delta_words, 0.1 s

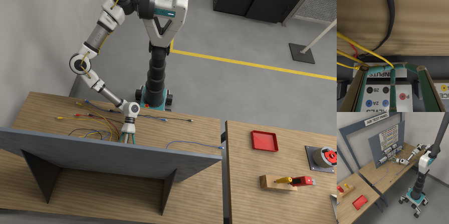R -107 1115 238, -8 35 -93, 85 -47 -25, 3, tips 0 -8 198, 8 4 196, -5 3 194. Base. Camera 1964, 12 89 44, 99 -13 0

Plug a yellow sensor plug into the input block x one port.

R left 2 near 11 tipnear 1 open 3t500514496i483490492m514492495
